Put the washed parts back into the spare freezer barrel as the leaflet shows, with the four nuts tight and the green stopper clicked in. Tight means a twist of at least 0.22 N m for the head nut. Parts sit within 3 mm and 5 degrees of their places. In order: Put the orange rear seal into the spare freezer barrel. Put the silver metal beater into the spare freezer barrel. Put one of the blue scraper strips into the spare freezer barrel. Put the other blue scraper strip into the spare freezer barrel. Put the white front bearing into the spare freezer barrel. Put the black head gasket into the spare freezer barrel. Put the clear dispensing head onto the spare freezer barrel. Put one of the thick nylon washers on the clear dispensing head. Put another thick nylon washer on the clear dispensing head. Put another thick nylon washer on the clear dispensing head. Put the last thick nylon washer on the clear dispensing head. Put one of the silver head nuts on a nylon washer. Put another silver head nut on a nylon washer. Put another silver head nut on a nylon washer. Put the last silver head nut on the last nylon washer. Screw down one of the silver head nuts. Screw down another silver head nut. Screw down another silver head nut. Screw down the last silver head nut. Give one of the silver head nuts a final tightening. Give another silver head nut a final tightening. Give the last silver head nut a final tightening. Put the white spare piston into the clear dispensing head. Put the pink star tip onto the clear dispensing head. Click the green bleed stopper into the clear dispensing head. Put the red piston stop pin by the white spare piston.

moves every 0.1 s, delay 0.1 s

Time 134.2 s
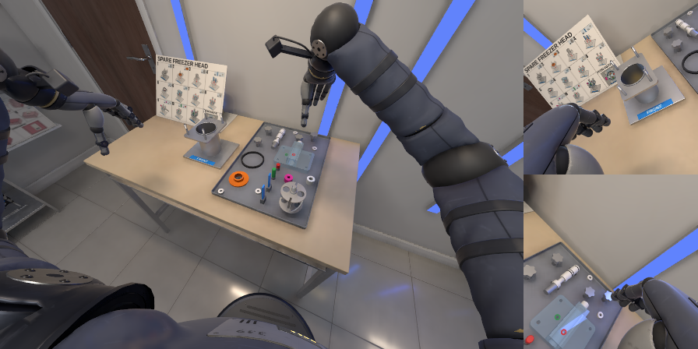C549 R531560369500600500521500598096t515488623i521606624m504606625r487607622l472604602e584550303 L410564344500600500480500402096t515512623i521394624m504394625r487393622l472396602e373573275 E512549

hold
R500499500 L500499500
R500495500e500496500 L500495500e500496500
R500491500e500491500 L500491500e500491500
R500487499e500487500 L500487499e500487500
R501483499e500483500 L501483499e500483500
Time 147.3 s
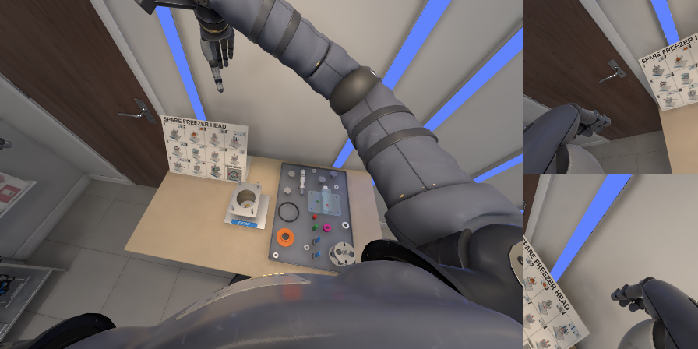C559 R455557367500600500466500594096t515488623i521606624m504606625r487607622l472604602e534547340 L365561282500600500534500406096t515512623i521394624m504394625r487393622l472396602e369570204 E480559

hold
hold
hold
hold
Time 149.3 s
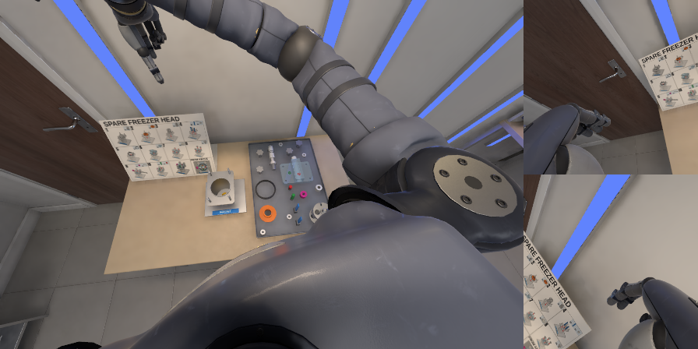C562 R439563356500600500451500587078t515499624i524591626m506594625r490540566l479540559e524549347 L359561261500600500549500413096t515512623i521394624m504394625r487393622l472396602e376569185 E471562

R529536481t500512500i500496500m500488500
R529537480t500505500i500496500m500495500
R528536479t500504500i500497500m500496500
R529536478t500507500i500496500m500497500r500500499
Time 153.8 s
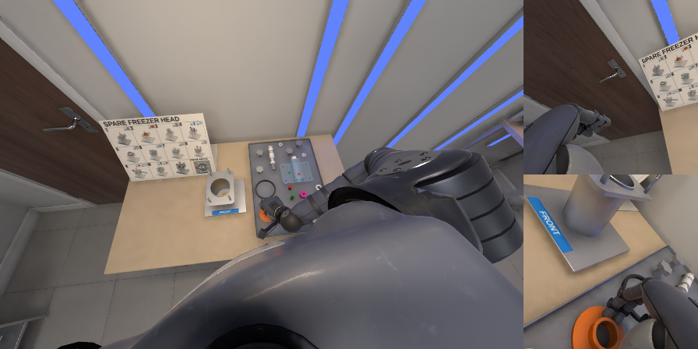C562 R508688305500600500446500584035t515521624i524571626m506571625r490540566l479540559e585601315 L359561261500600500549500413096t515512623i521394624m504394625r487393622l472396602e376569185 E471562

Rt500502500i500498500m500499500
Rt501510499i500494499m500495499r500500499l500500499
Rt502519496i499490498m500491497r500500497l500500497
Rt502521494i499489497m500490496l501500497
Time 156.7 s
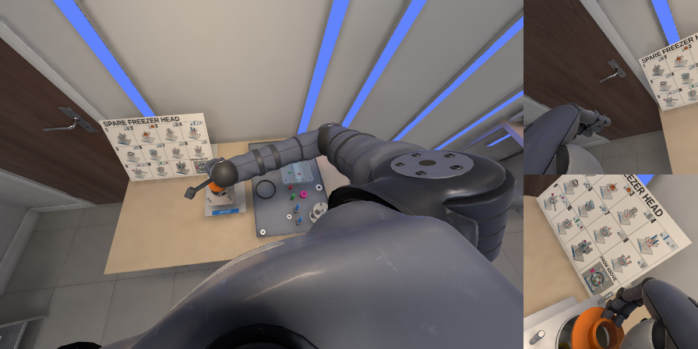C562 R457652324500600500440500580032t515522624i524570625m506570625r490542556l478542551e549597332 L359561261500600500549500413096t515512623i521394624m504394625r487393622l472396602e376569184 E471562

R502519500
R501507500
hold
hold
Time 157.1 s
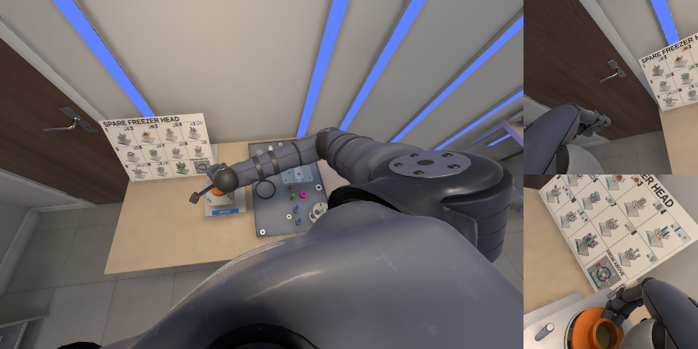C562 R458656325500600500440500580032t515522624i524570625m506570625r490542556l478542551e549598331 L359561261500600500549500413096t515512623i521394624m504394625r487393622l472396602e376569184 E471562

R501500500
R501501500
R500502500
R499503500
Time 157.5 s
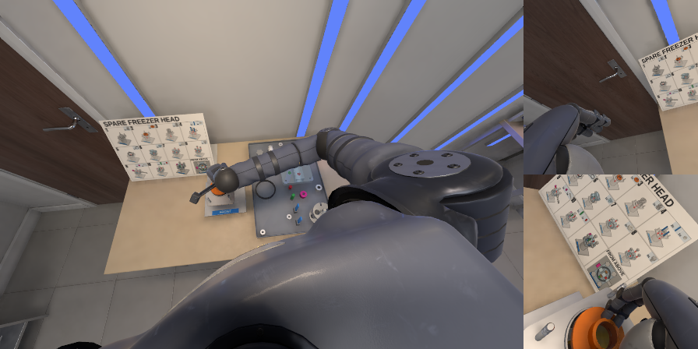C562 R458656325500600500440500580032t515522624i524570625m506570625r490542556l478542551e549598331 L359561261500600500549500413096t515512623i521394624m504394625r487393622l472396602e376569185 E471562

R500504500501500499500
R500505500
R500505500500500500500
R500505500
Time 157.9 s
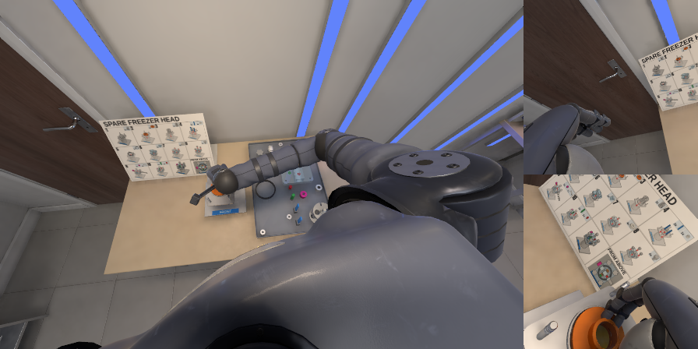C562 R457658325500600501440500580032t515522624i524570625m506570625r490542556l478542551e549599330 L359561261500600500549500413096t515512623i521394624m504394625r487393622l472396602e376569185 E471562

R501505501
R500505500
R500506500
R500506500
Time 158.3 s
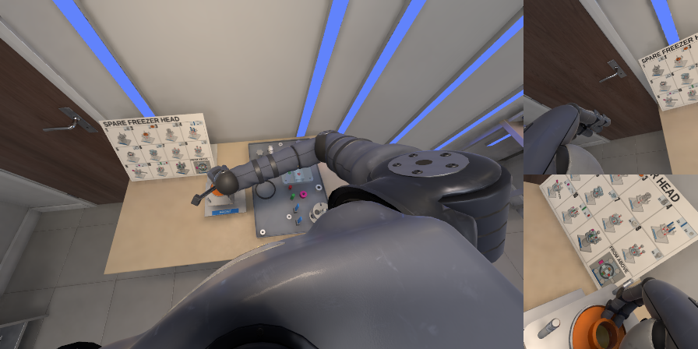C562 R457661325500600501440499580032t515522624i524570625m506570625r490542556l478542551e549600329 L359561261500600500549500413096t515512623i521394624m504394625r487393622l472396602e376569184 E471562

R500505500
R500503499
hold
hold
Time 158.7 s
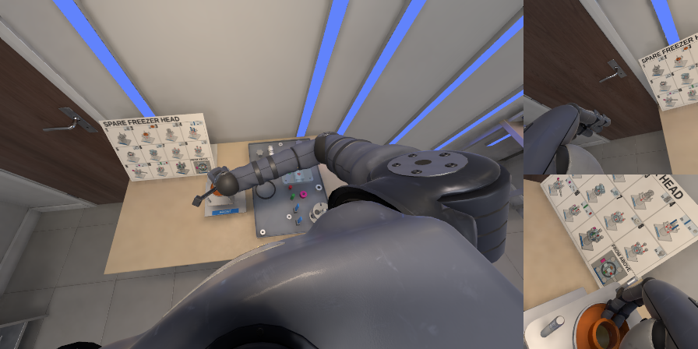C562 R457662325500600501440499580032t515522624i524570625m506570625r490542556l478542551e549601329 L359561261500600500549500413096t515512623i521394624m504394625r487393622l472396602e376569185 E471562

hold
Rt501513497i499493498m500494498r500501500
Rt500502500i500499500m500499500r500501500
Rt500499500i500501500m500501500r500499500
Rt500498500i500503500m500503500r500499500
Rt500497500i500504500m500504500
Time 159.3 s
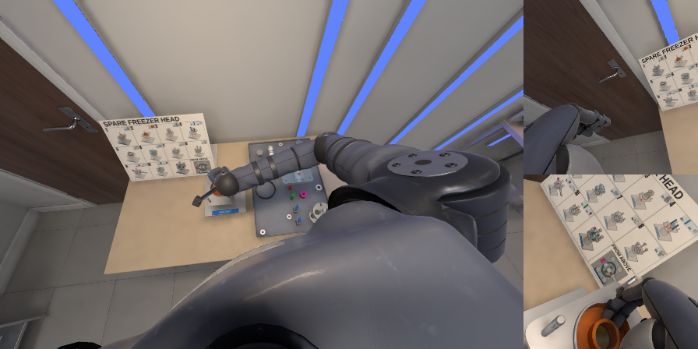C562 R457662325500600501440499580036t515520624i524571625m506571625r490542556l478542551e549601329 L359561261500600500549500413096t515512623i521394624m504394625r487393622l472396602e376569185 E471562

Rt500497500i500504500m500504500
Rt500498500m500504500
hold
hold
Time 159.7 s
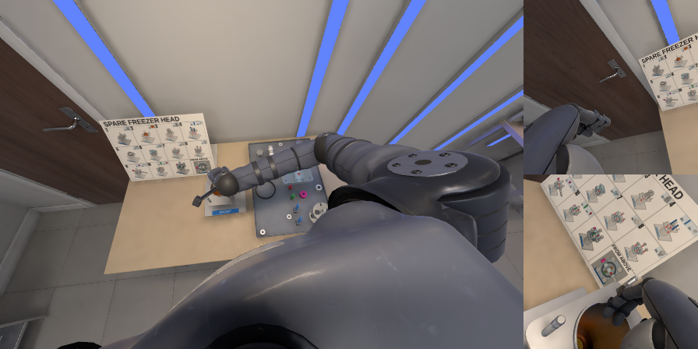C562 R457662325500600501440499580042t515518624i524575625m506574625r490542556l478542551e549601329 L359561261500600500549500413096t515512623i521394624m504394625r487393622l472396602e376569185 E471562

Rm500503501
Rm500503501
Rm500504501
hold
R500497501
R500487501
R503478502500497500500t500505500i499495500m500496500r500499510l501497509
R509472503500492500500e513482515
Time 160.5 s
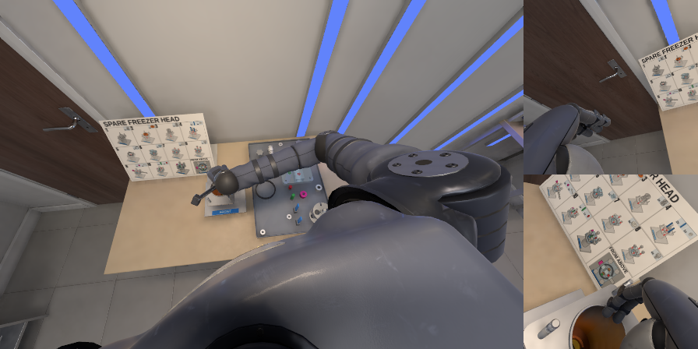C562 R458657325500600501439499579042t515518624i524574625m506577626r490541558l478541552e550599330 L359561261500600500549500413096t515512623i521394624m504394625r487393622l472396602e376569184 E471562

R518471506500487500500t500505500i500495500m501494499
R531477507499483500500t500504500i500496500m501494500
R541485506499482500500t500504500i500497500
R545491503499482500500t500502500i500499500m500499500
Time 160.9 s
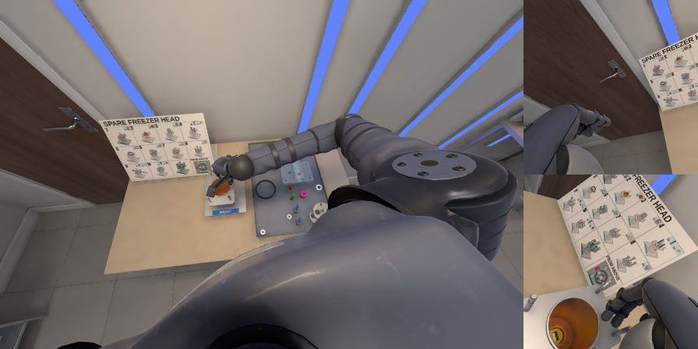C562 R473646328500600501420499560028t515525624i524568625m507568626r490541566l479539559e566587336 L359561261500600500549500413096t515512623i521394624m504394625r487393622l472396602e376569184 E471562

R546496499500483500500t501510498i499494499m499496498r500500498l500500499
R546499497500484500500t500501500i500499500m500498500r500499500l500501500
R543500495499486500500t500507498i500496499m500495499r500500499l500500499e544470491
R537501495499488500500t499497501i501502501m500501501r500500501l500500501
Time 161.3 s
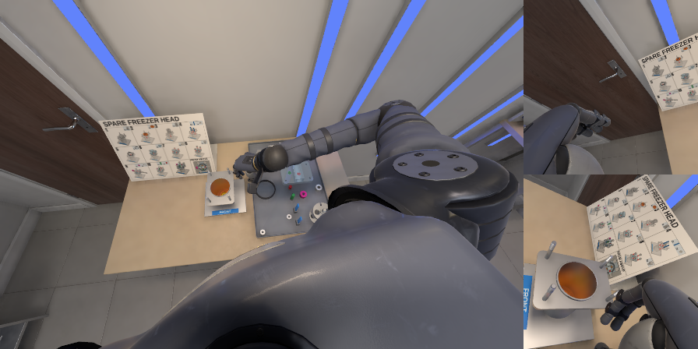C562 R492646326499600501408499540020t516530623i523565625m506565625r490540565l479539559e588575334 L359561261500600500549500413096t515512623i521394624m504394625r487393622l472396602e376569185 E471562

R531502495500490500500i500502500
R523501496500493499500
R515501497499495499500i500501500
R507501498t500499500
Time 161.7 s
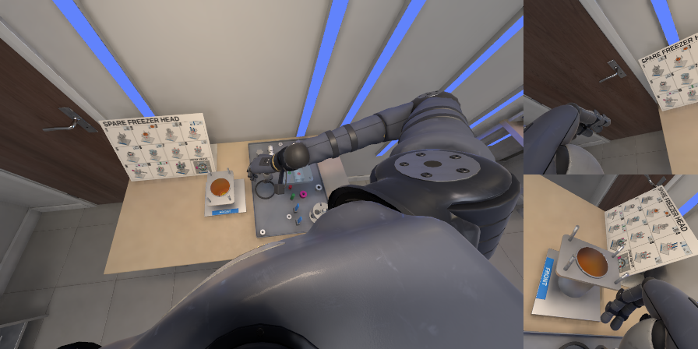C562 R500646325500600500405500531025t515527624i523567625m506567625r490540566l478539560e597568330 L359560261500600500549500413096t515512623i521394624m504394625r487393622l472396602e376569185 E471562

R502500500
hold
hold
hold
Re504508493
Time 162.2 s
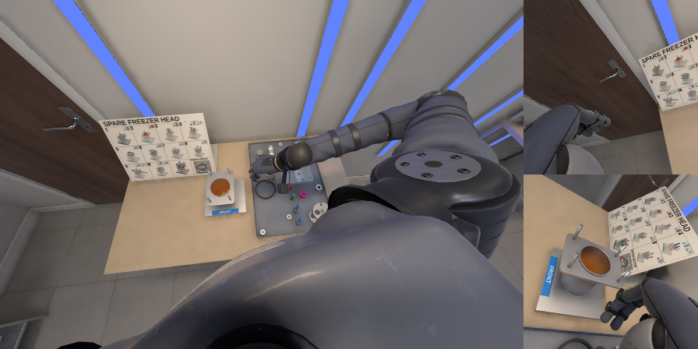C562 R501646325500600500405500531026t515526624i524567625m506567625r490540566l478539560e598568329 L359561261500600500549500413096t515512623i521394624m504394625r487393622l472396602e376569184 E471562

Re506515488
Re507516487
R500500500e506516487
Re505516486
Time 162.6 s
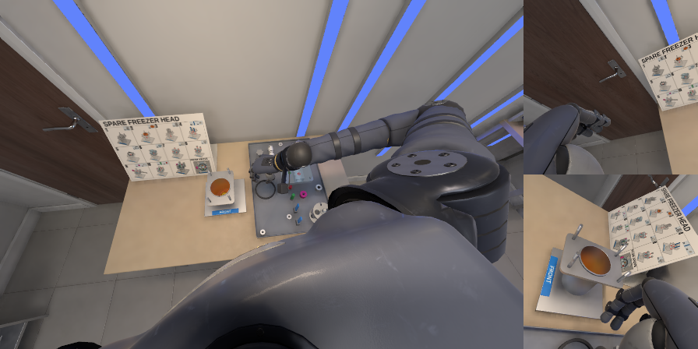C562 R501646325500600500405500531026t515526624i524567625m506567625r490540566l478539560e601574324 L359560261500600500549500413096t515512623i521394624m504394625r487393622l472396602e376569185 E471562

Re505516485
Re505517484
Re504518483
Re503519482
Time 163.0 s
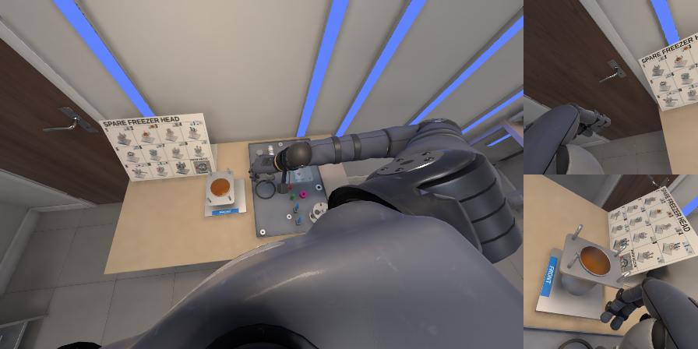C562 R501646325500600500405500531026t515526624i524567625m506567625r490540566l478539560e603582317 L359561261500600500549500413096t515512623i521394624m504394625r487393622l472396602e376569184 E471562

Re502520480
Re501522478
Re499523476
Re497525474
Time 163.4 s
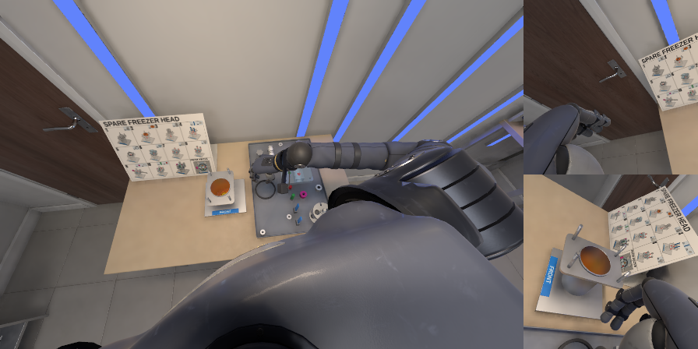C562 R501646325500600500405500531026t515526624i524567625m506567625r490540566l478539560e603591308 L359561261500600500549500413096t515512623i521394624m504394625r487393622l472396602e376569184 E471562

R500500500501500500500e495526472
Re492527470
Re489528468
Re485528466
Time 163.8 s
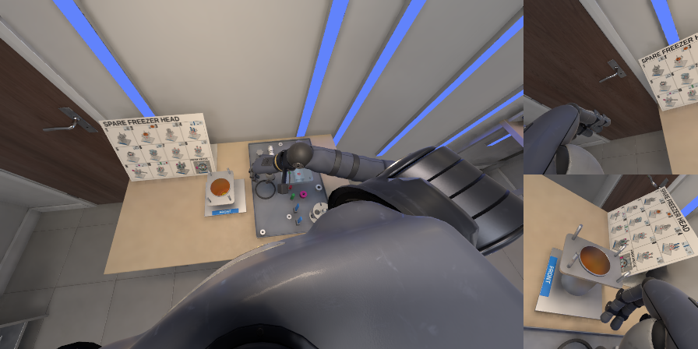C562 R501646325500600500405500531026t515526624i524567625m506567625r490540566l478539560e600603295 L359561261500600500549500413096t515512623i521394624m504394625r487393622l472396602e376569184 E471562

Re481528464
Re477527464
Re473526464
Re468524464
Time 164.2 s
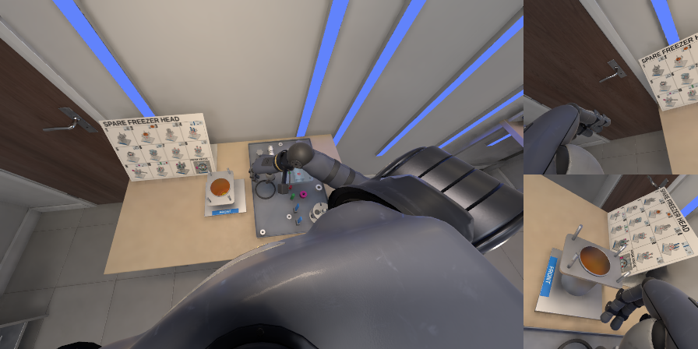C562 R501646325500600500405500531026t515526624i524567625m506567625r490540566l478539560e591614279 L359561261500600500549500413096t515512623i521394624m504394625r487393622l472396602e376569185 E471562

Re464521465
Re461518466
Re458516469
Re457513472
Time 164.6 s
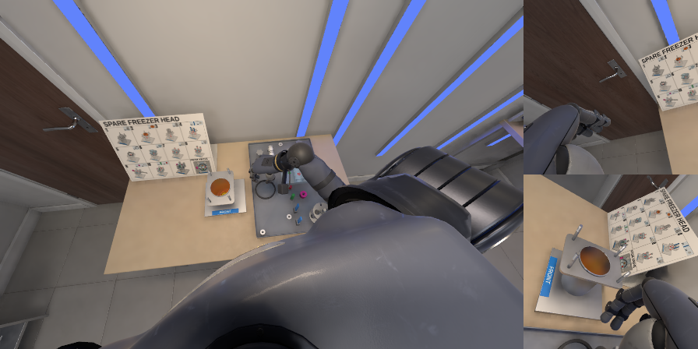C562 R501646325499600500405499531026t515526624i524567625m506567625r490540566l478539560e574623264 L359561261500600500549500413096t515512623i521394624m504394625r487393622l472396602e376569185 E471562

R500500500e471507482
Re489502494
hold
hold
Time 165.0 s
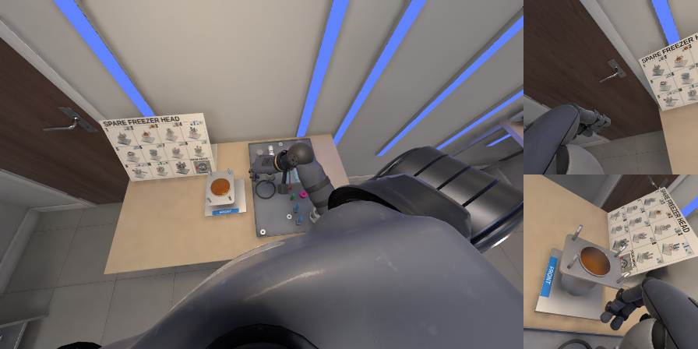C562 R501646325500600500405500531026t515526624i524567625m506567625r490540566l478539560e567624259 L359561261500600500549500413096t515512623i521394624m504394625r487393622l472396602e376569185 E471562

hold
R507500498500498500500e516496504
R515501496500496500500e531492506
R524502494500494500500e535489502
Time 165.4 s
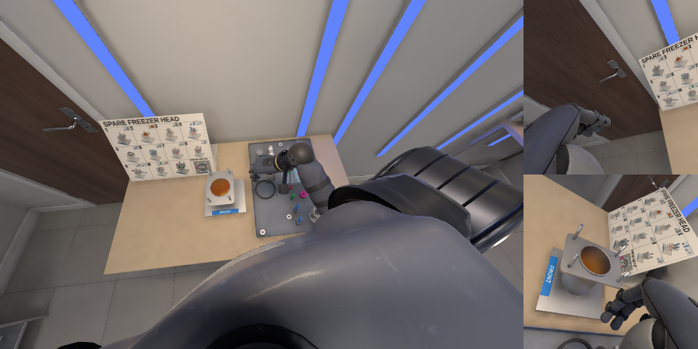C562 R504646324500600501404500528026t515526624i524567625m506567625r490540566l478539560e574623260 L359561261500600500549500413096t515512623i521394624m504394625r487393622l472396602e376569185 E471562

R532503492500492500500e534486495
R539504489499490500500e536482489
R543505487499489500500e537479486
R545505485500489500500e536476483
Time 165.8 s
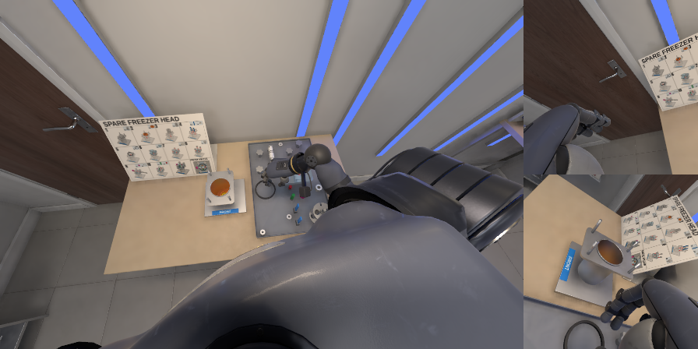C562 R518648320500600500401500516026t515526624i524567625m506567625r490540566l478539560e589615256 L359561261500600500549500413096t515512623i521394624m504394625r487393622l472396602e376569184 E471562

R545505484500490500500e533474481
R544506484500491500500e528474479
R544507484500492500500e521476478
R544508482499493499500e513479475
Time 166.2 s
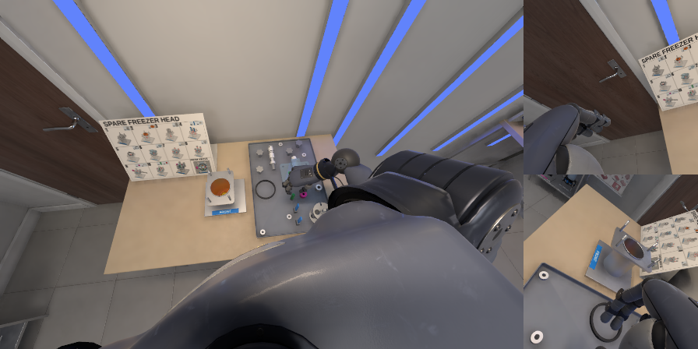C562 R537650314499600501400499501026t515526624i524567625m506567625r490540566l478539560e601604247 L359561261500600500549500413096t515512623i521394624m504394625r487393622l472396602e376569185 E471562

R543508481499493499500e510479476
R541509481500494500500e510478478
R538510482500495500500e509480480
R530513485500496499500e504487486
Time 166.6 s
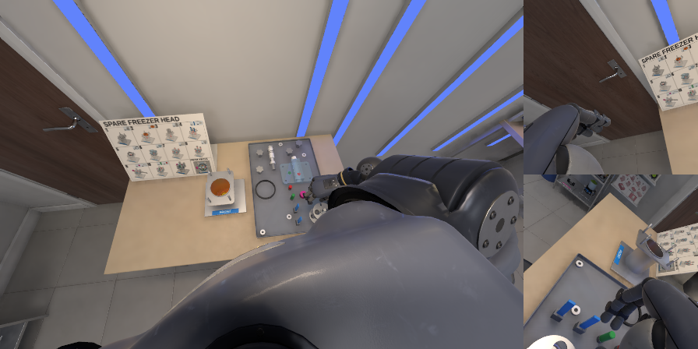C562 R556654306499600500400499492026t515526624i524567625m506567625r490540566l478539560e605595237 L359561261500600500549500413096t515512623i521394624m504394625r487393622l472396602e376569185 E471562

R520514490
R509509495
hold
R500500500
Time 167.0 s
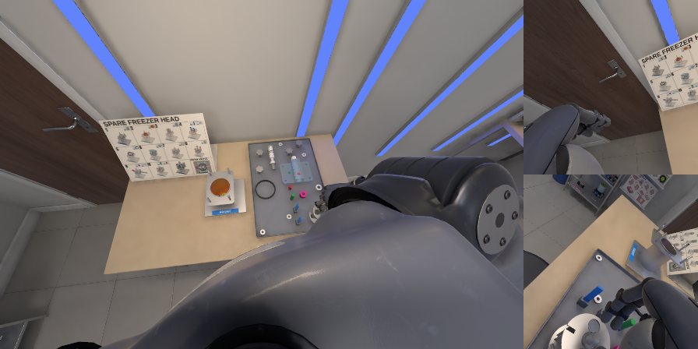C562 R563658302500600501401500489026t515526624i524567625m506567625r490540566l478539560e605593234 L359561261500600500549500413096t515512623i521394624m504394625r487393622l472396602e376569185 E471562

hold
R500501500
R499509500
R498517501500499500500t500501500
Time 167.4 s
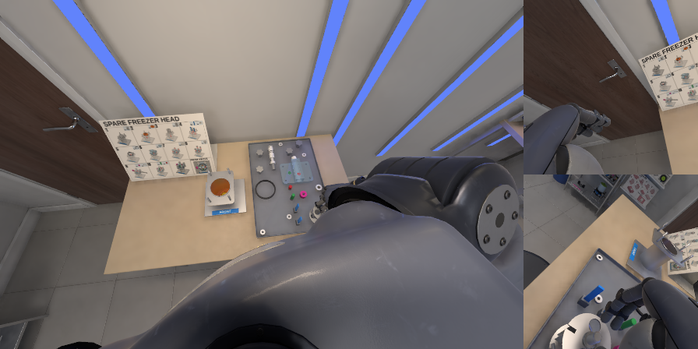C562 R563661302500600500401500489026t515526624i524567625m506567625r490540566l478539560e605593235 L359561261500600500549500413096t515512623i521394624m504394625r487393622l472396602e376569185 E471562

R498518501t501505499i500497499m500497499l501500499
R500514500t500502500i500498500m500498500l501500500
R500508500t501506499i500497499m500497499r500500499l500500499
Rt501511497i499495499m500495498r500500497l500500498
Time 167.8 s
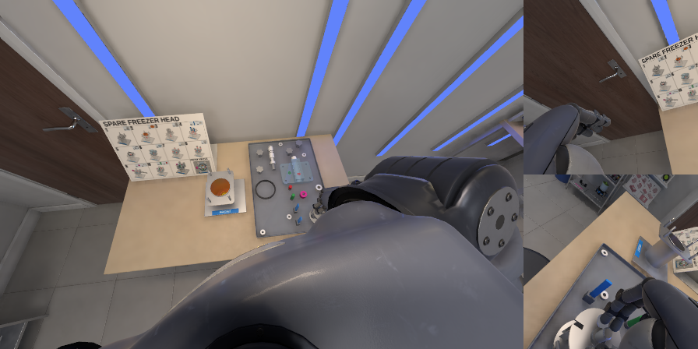C562 R563666302500600500401500488020t515530624i524565625m506565625r490540566l479539559e604596236 L359561261500600500549500413096t515512623i521394624m504394625r487393622l472396602e376569184 E471562

Rt500502500i500499500m500499500r500499500l500501500
Rt500504499i500498500m500498500r500500499l500500499
Rt500507498i500497499m500497499r500500497l500500497
Rt501512496i499493498m500493498r500500497l501500497
Rt501511496r500500497
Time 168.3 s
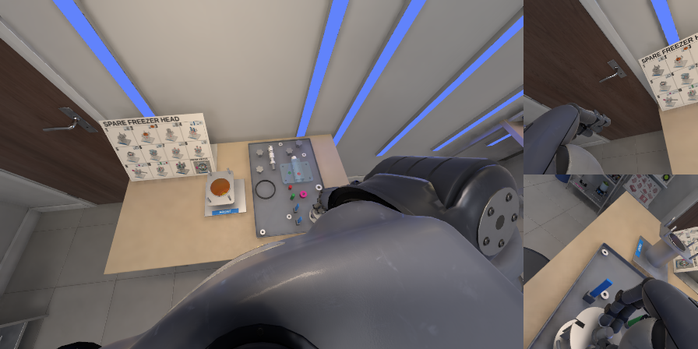C562 R563666302500600500401500488009t516537622i523561624m506560624r490540563l478539557e604596236 L359561261500600500549500413096t515512623i521394624m504394625r487393622l472396602e376569184 E471562

Rt501509497i499494499r500500497l501501498
Rt501507498i499495499l500501498
Rt501505499i499496499m500499500r500501497l500500498
Rr500501497l500500498
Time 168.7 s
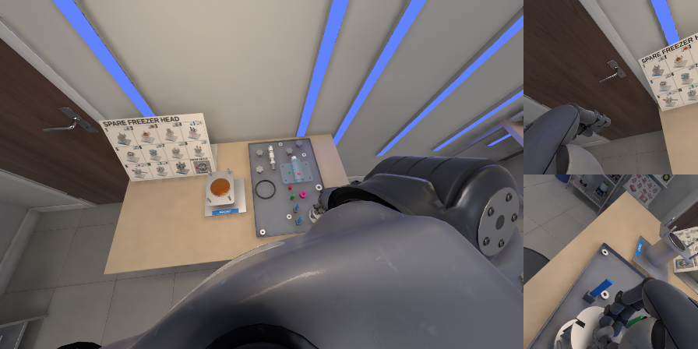C562 R563666302500600500401500488006t515537622i523560624m506558623r490540559l479540554e604596236 L359561261500600500549500413096t515512623i521394624m504394625r487393622l472396602e376569185 E471562

Rt501507498l500501498
Rt501505499l500501499
Rt500502500i500499500r500500501l500500501
Rt500499500i500501500m500501500
Rt500498500i500502500m500502500
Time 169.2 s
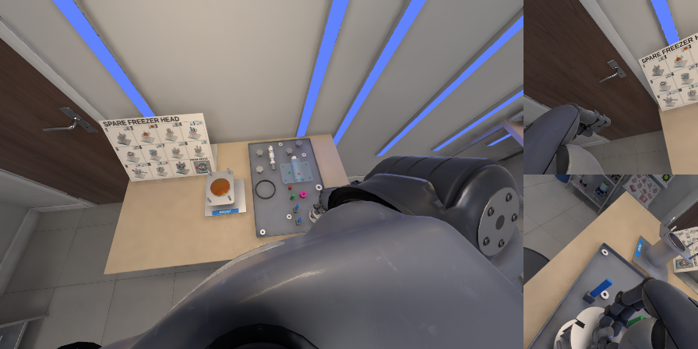C562 R563666302500600500401500488009t515536623i523561625m506558624r490541558l478540553e604596236 L359561261500600500549500413096t515512623i521394624m504394625r487393622l472396602e376569185 E471562

Rt500497500i500504500m500504500
Rt500496500i500504500m500504500
Ri500502500
Rt500497500i500501500m500503500r500500502l500500501
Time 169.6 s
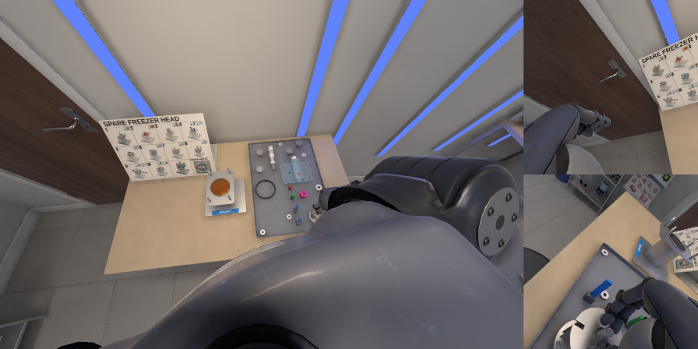C562 R563666302500600500401500488016t515532623i523564625m506563624r490541559l478540553e604596236 L359561261500600500549500413096t515512623i521394624m504394625r487393622l472396602e376569185 E471562

Rt500496501i500501501m500504501l501499504
Rt500496501i500502501
Rt500496501r500500502l500499504
Rm500502501r500500502l500500502
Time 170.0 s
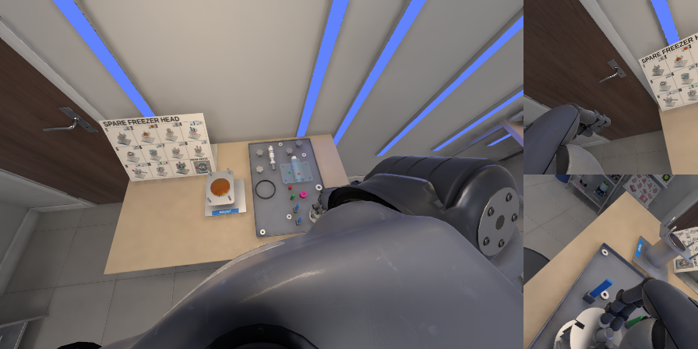C562 R563666302500600500401500488025t515527624i524567625m506567625r490541563l479539559e604596236 L359561261500600500549500413096t515512623i521394624m504394625r487393622l472396602e376569185 E471562

Ri501501500l500500502
Rr500500502
Rr500500502
R500498500r500500502
R500490500r500500502
R500482500
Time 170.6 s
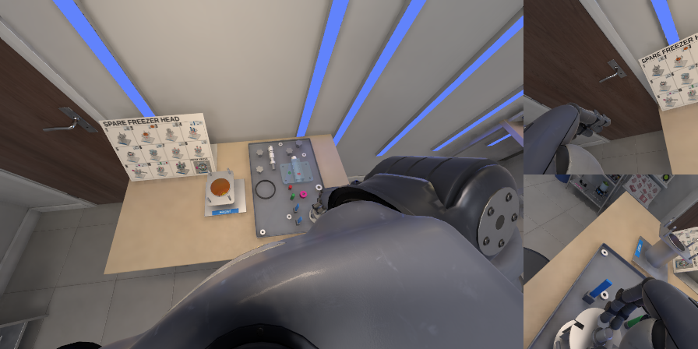C562 R563663302500600500401500488025t515527624i524567625m506567625r490541565l479539559e604595235 L359561261500600500549500413096t515512623i521394624m504394625r487393622l472396602e376569184 E471562

R500482500
R501487499
R500493500
hold
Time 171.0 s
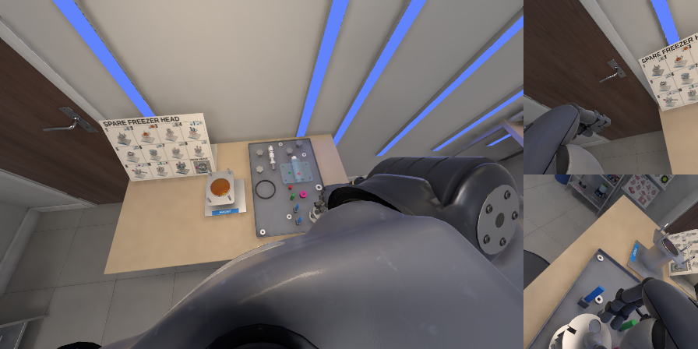C562 R563658302500600501401500488025t515527624i524567625m506567625r490541565l479539559e606593235 L359561261500600500549500413096t515512623i521394624m504394625r487393622l472396602e376569185 E471562

R500500500
hold
R500502500
R500509500499499500500
R500516500499498500500i500499500
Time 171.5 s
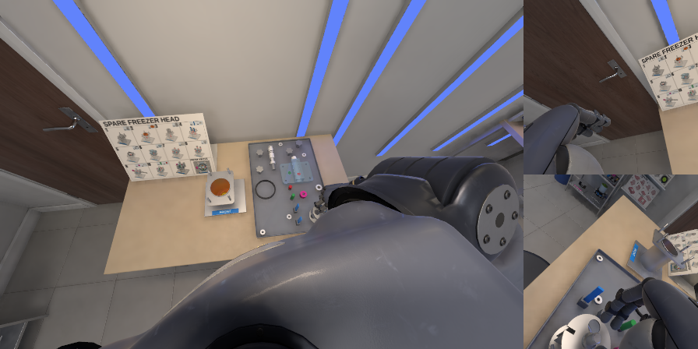C562 R563660302500600500401500488025t515527624i524567625m506567625r490541565l479539559e606593236 L359561261500600500549500413096t515512623i521394624m504394625r487393622l472396602e376569185 E471562

R500517501t501505499i499497499m500498499
R500515501t500502500i500498500m500498500
R500509500t501506499i499497499m500497499
Rt501510498i499495499m500495499r500500497l500500498
